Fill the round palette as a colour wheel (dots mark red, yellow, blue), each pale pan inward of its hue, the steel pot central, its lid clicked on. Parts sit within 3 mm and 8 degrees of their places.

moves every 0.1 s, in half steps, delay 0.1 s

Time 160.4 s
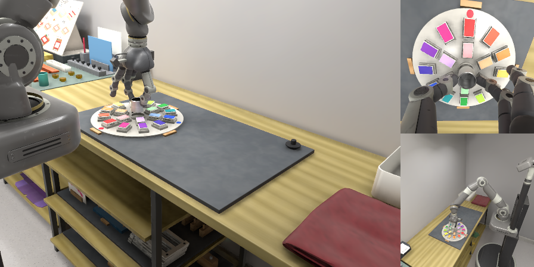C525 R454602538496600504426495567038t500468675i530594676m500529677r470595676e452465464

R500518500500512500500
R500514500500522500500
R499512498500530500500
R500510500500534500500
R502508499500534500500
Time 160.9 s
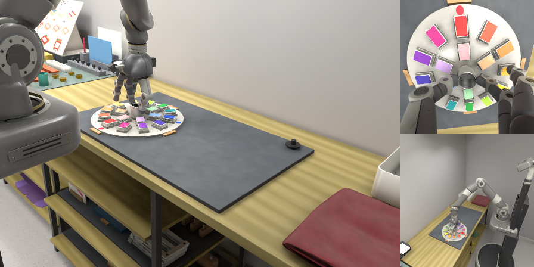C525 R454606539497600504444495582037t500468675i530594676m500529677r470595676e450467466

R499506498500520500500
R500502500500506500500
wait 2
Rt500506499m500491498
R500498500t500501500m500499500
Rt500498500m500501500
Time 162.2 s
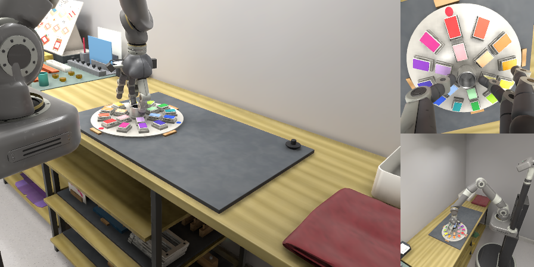C525 R454605538497600505451495587052t500461676i530608669m500537678r470612668e449466466

R516474493i500514489r500510492
R537470486i500512491r500509493
R557474481
R576482475497502499500i500504497
R589488469r500504497
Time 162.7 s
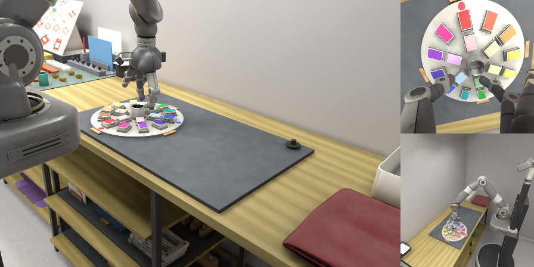C525 R467599534498600504452495587054t500461676i530624657m500538678r470622659e452463460

R592494466
R595498467
R596500466
R596500466
R596500466499500498500
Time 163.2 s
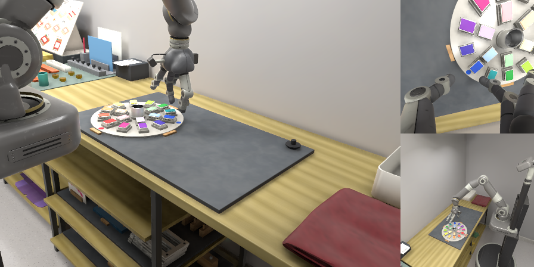C525 R493598525498600504452496588054t500461676i530625657m500538678r470624658e463465453

R595500467
R595500467
R595500467497500499500
R596500466
R595500467
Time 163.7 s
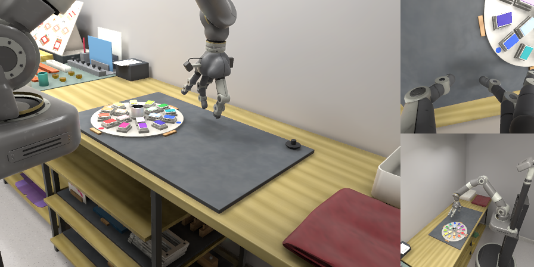C525 R520598515498600502451497587054t500461676i530625657m500538678r470624658e474471449

R596500466
R596500466499500498500
R595500467
R595500467
R596502466
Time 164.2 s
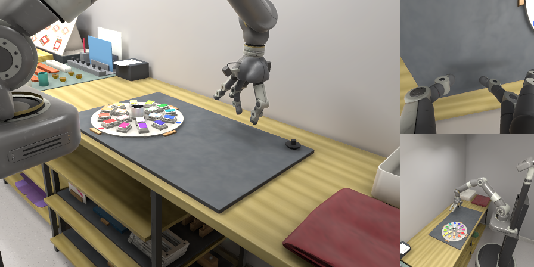C525 R547598506499600502451498587054t500461676i530625657m500538678r470624658e485481445

R595504467499500498500
R591508468
R585514471
R572520475499500498500
R556524479
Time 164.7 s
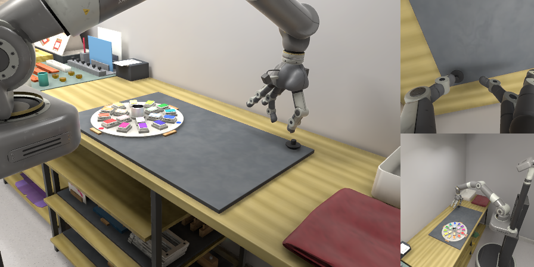C525 R572601497499600501451498587054t500461676i530625657m500538678r470624658e496497445

R538522487
R523518492
R509510496
hold
hold
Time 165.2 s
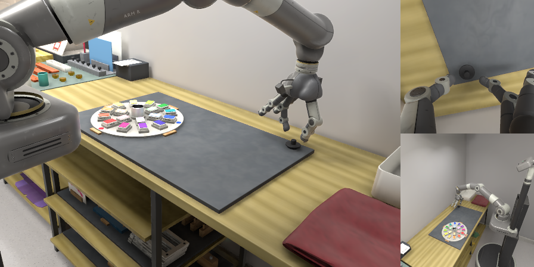C525 R577605495499600501451499587054t500461676i530625657m500538678r470624658e499504445

hold
hold
R500516500t500508500m500492500
R502530499t500512500m500488500
R502530499t500512500m500488500
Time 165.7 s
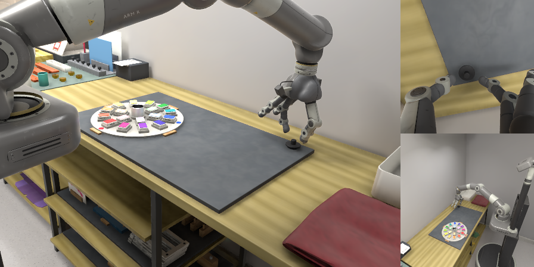C525 R577608495499600501451499587043t500466676i530625657m500532678r470624658e499505445

R500520500t500512500m500488500
R498510501t500512500m500488500
R500504500t500512500m500489500
R500502500t500503499i500499501m500495498r500500499
Rt500502500i500500499m500497500r500501499
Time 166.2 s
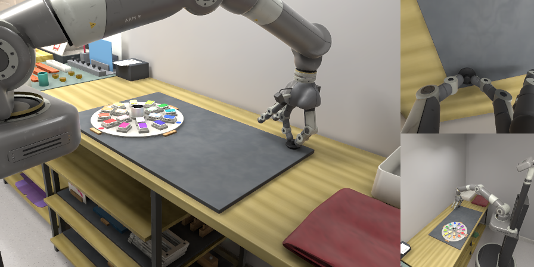C525 R578611495500600501451499587013t500480676i530625657m500517678r470623659e500507445

Rt500503499i500499500m500495498r500501499
Rt500507498i500497502m500491497r500499500
R500496500t500505498i500498502m500493497r500498502
R500478500t500505498i500499501m500493497r500498502
R498458501t500505498i500499500m500492497r500499501
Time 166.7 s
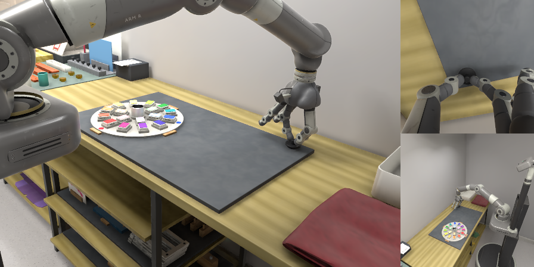C525 R578609495500600501451499587011t500481675i530618663m500515677r470617663e500506445

R490442502t500506498i500498501m500491497r500498501
R477438508t500507497i500497502m500489496r500497502
R459442516t500508497i500492505m500488496r500497502
R442454522498502501500m500487495r500493505
R426466526t500509497i500492505m500486495r500492505
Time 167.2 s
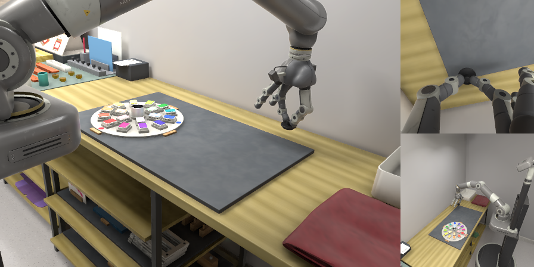C525 R569594498500600501452499588010t500481675i530610668m500515677r470613666e493491444

R415478529t500510496i500492505m500485494r500493505
R407488533t500511496i500492505m500484494r500494504
R405494533i500492504r500494504
R405498533i500494503r500496502
R404498534i500495502
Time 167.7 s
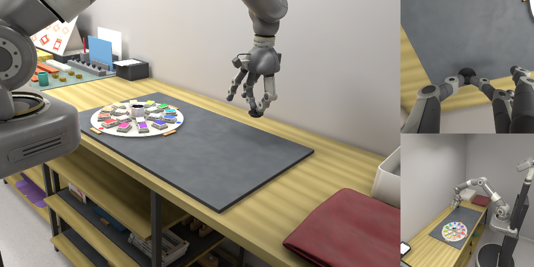C525 R543591507500600500452500588010t500482675i530599674m500515678r470603673e481475446

R404498534
R404500536i500497501m500484493r500497501
R406500535
R407500533r500496502
R405500533r500495502
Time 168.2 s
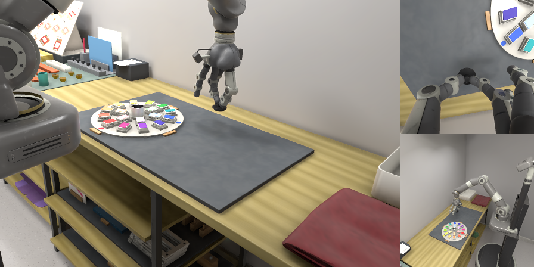C525 R516591517500600500452500588010t500482675i530595676m500515677r470599674e469467450

R405500533
R405500533
R404498534
R405498533
R405500533
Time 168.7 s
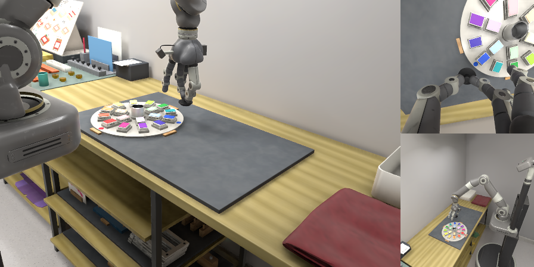C525 R490591526500600500452500588010t500482675i530595676m500515677r470595676e458462454

R405502533
R406502535
R409504532
R415508529
R428512525
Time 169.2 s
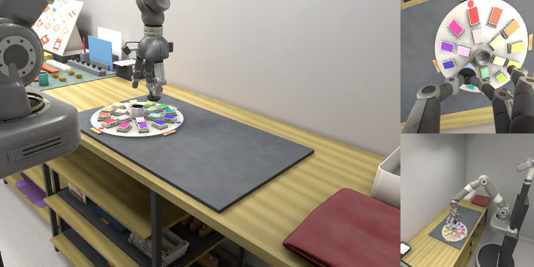C525 R464592535500600500452500588010t500482675i530595676m500515677r470595676e448461460

R444516521
R462514513
R477510508
R490506502
hold
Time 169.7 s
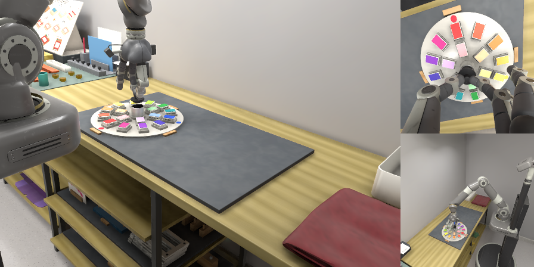C525 R454595539500600500452500588010t500482675i530595676m500515677r470595676e445462464

hold
hold
R501508502
R503516501
R502516499
R500512500
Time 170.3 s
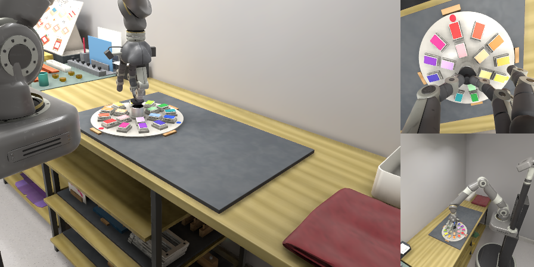C525 R454598539499600500452500588010t500482675i530595676m500515677r470595676e446464465

R500510500
R500512500
R500510500
R500508500
hold
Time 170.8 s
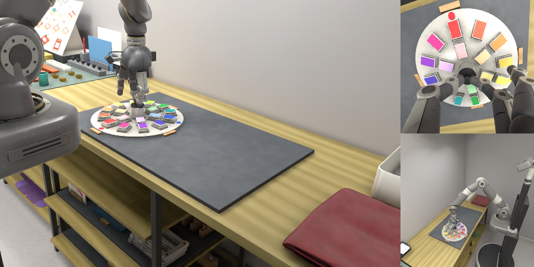C525 R454601539499600500452500588010t500482675i530595676m500514677r470595676e446465466

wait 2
R499506498
R500510500
R500514500
R500520500
R499524498
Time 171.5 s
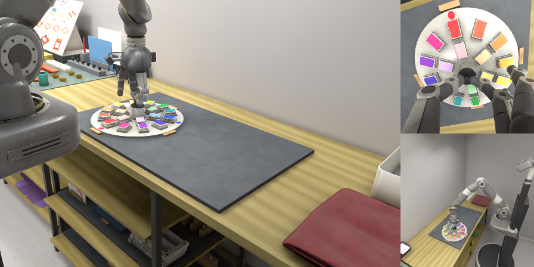C525 R454601539500600500452500588009t500482675i530595676m500514677r470595676e446465467

R500526500
R500526500
hold
hold
R500516500t500505498m500492497
R500508500t500499500m500499500
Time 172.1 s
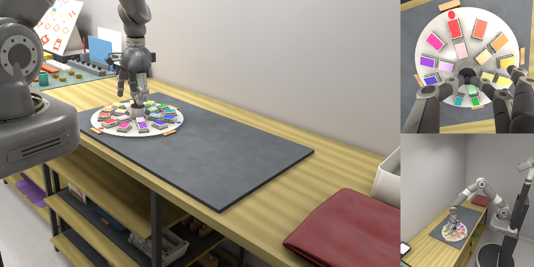C525 R454601539500600500452500588010t500482675i530595676m500515677r470595676e446466467

R499504498t500498500m500501500
R499502498t500497500m500503500
R500500500t500496500m500504500
R500498500t500491501i500508496m500510501r500508496
R502490499t500480501i500519490m500518501r500517491
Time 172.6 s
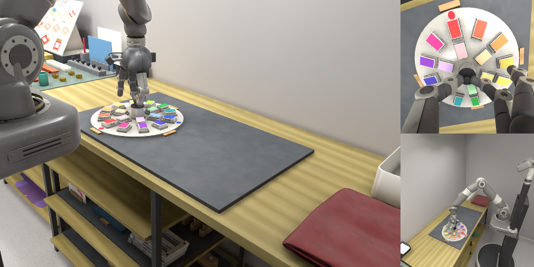C525 R454601539500600500452500588017t500479674i530595676m500518677r470595676e446465466

R499478498t500479501i500520488m500521501r500517490
R496462495t500485500i500519488m500515500r500516489
R490448493t500492500i500512490r500514489
R480434489i500509493m500503500
R469428485
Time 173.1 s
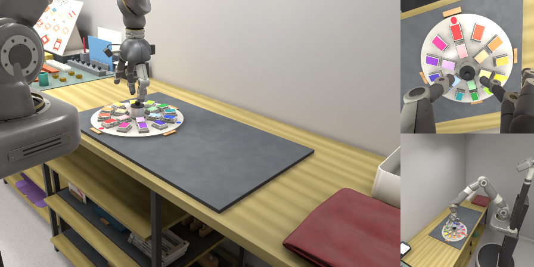C525 R453591538500600501452499588059t500458675i530620660m500540678r470619661e443459460

R460430479r500504498
R454438475
R457452477r500502499
R466466482
R480480489
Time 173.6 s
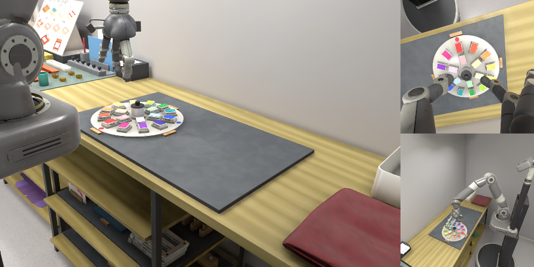C525 R442574532500600501452499588060t500457676i530624657m500540678r470625657e434450449

R490490493
hold
hold
hold
R500500500
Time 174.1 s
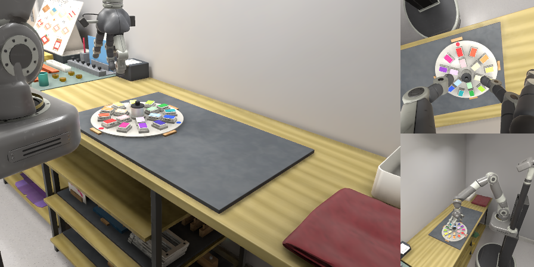C525 R440572531500600500452500588060t500457676i530624657m500540678r470625657e434449448

hold
hold
hold
hold
hold
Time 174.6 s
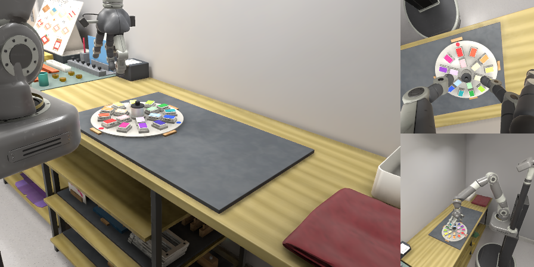C525 R440572531499600500452500588060t500457676i530624657m500540678r470625657e434449448

hold
hold
hold
hold
hold
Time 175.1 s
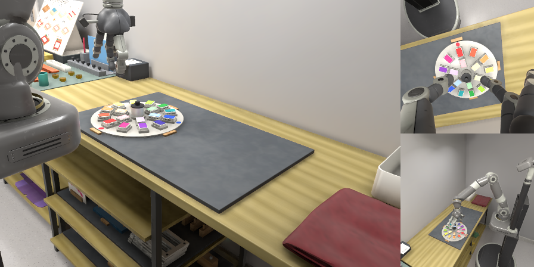C525 R440572531499600500452500588060t500457676i530624657m500540678r470625657e434449448

done
